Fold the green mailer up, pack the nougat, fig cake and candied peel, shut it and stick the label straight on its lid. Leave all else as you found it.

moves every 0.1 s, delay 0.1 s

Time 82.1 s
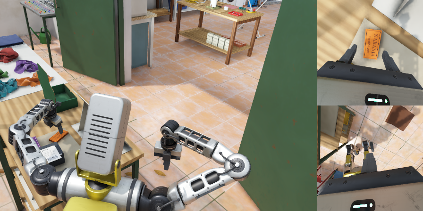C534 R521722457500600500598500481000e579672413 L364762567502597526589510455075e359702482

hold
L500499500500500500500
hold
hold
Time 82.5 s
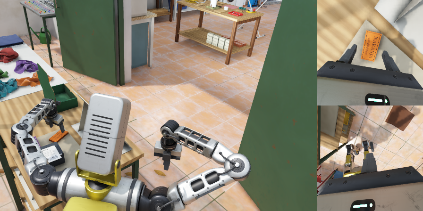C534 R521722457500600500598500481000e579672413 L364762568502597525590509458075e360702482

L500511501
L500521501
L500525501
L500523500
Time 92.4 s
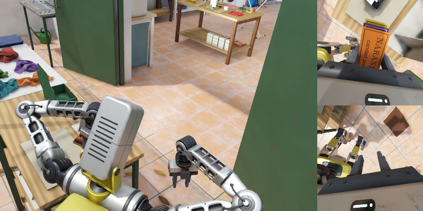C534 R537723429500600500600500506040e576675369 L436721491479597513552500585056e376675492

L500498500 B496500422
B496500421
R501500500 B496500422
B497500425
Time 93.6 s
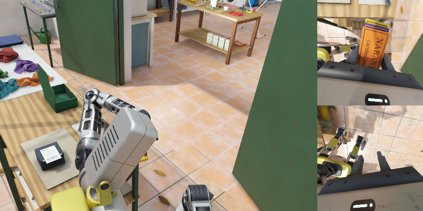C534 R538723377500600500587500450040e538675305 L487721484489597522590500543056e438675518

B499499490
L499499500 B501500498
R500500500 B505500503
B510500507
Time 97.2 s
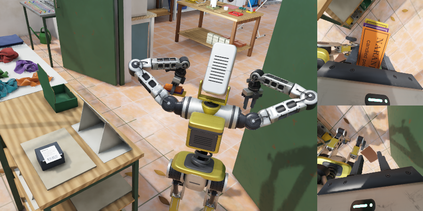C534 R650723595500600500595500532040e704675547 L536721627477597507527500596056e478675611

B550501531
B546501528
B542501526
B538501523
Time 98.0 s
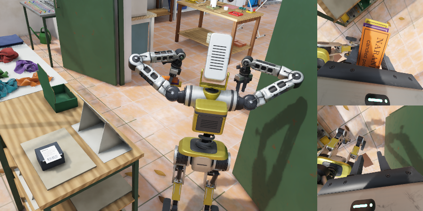C534 R648723637500600500589500546040e709675599 L531721653476597503513500599056e476675629

B515500509
B510500506
B505500503
hold
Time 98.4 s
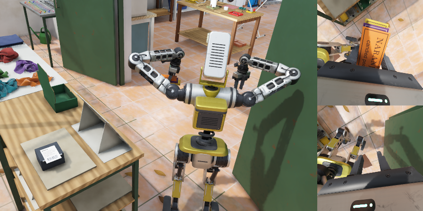C534 R648723644500600500588500548040e709675606 L530721657476597502511500599056e475675632

R500500499
B501500501
B503500502
L500499500 B505500503
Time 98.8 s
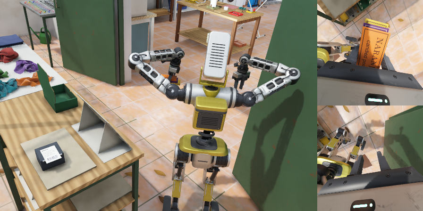C534 R648723644500600500588500548040e709675606 L530721657476597503511500599056e475675632

B505500503
B505500503
B506500504
B507500505
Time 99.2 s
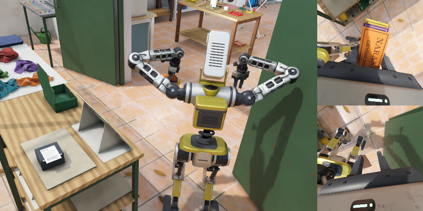C534 R647723647500600500587500549040e709675610 L529721658476597502510500600056e475675633

B508500505
B508500505
B509500505
B509500505
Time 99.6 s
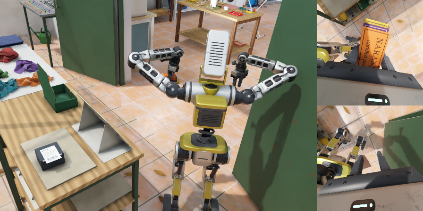C534 R646723651500600500586500550040e709675616 L528721661476597502508500600056e475675635

B510500506
B510500506
B510500506
B510500506
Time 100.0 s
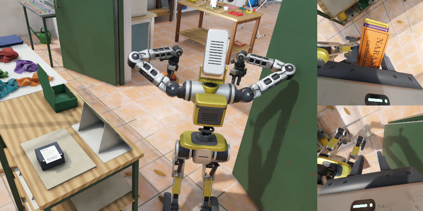C534 R646723657500600500586500552040e709675622 L527721665476597501506500600056e474675637

B510500507
B511500507
B511500507
B510500506
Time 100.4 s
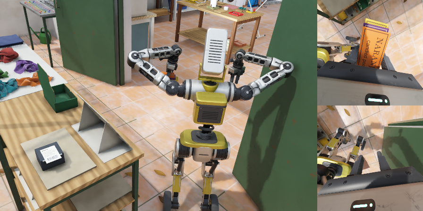C534 R644723663500600500584500554040e708675630 L526721668476597501504500600056e473675640

B510500506
B510500506
B509500506
B509500505
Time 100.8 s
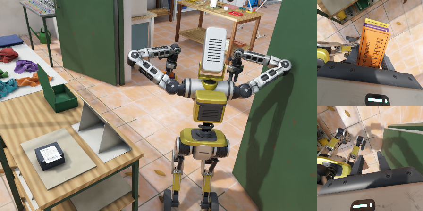C534 R643723668500600500583500555040e708675636 L525721671476597500502500600056e473675642

B509500505
B508500505
B507500505
B506500504
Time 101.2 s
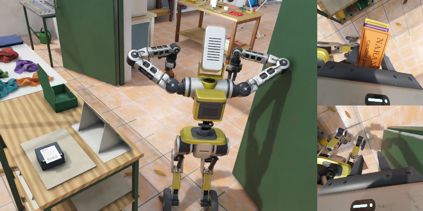C534 R642723673500600500583500556040e707675642 L524721674476597500501500600056e472675644

B506500503
B505500503
B504500503
B503500502
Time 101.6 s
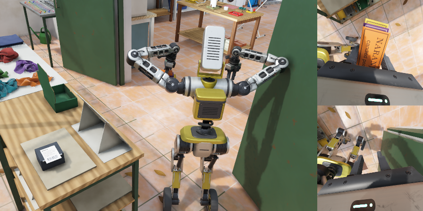C534 R642723676500600500582500557040e707675645 L523721675476597500500500600056e472675645

B502500501
B501500501
hold
hold
hold
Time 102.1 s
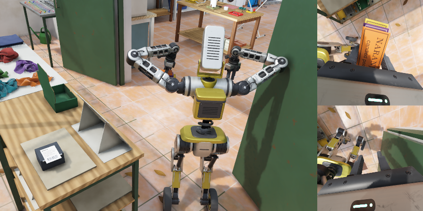C534 R642723676500600500582500558040e707675646 L523721676476597500500500600056e472675645

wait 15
B500500504
B500500516
B500500532
R499500500 B500500546
L499499499 B500500557
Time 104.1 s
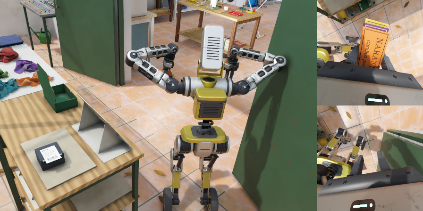C534 R637723680500600500578500563040e703675656 L519721671476597498493500600056e469675634

B500500565
B500500567
B500500564
R500500500 B500500557
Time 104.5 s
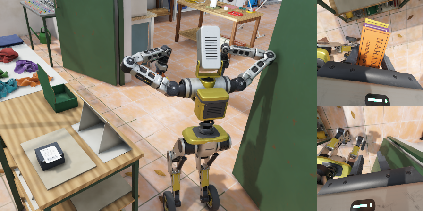C534 R621723688500600500564500577040e690675678 L507721655477597493473500596056e466675609

B500500546
B500500531
R501500500 B500500515
L501499501 B502500504
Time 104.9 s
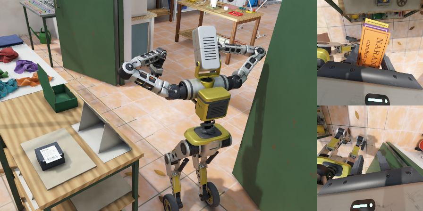C534 R611723691500600500554500584040e682675688 L502721645478597491461500592056e466675596

R501500500 B507500502
B513500506
B519500511
B524500514
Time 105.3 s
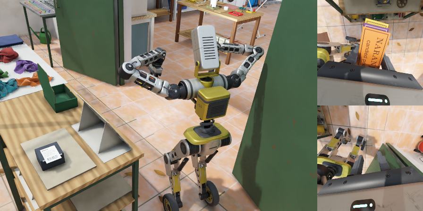C534 R608723695500600500552500585040e679675695 L500721647478597490460500592056e464675599

B530501517
B536501520
B541501522
B545501525
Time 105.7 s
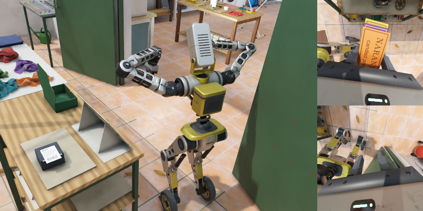C534 R597723709500600500547500588040e667675714 L492721655478597489455500589056e459675606

B550501528
B554501530
B558502532
L500499500 B561502534
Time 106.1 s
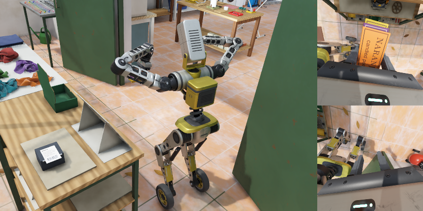C534 R579723730500600500539500592040e647675742 L478721667479597487447500585056e449675615

B564502535
B566502536
B568502538
B570503539
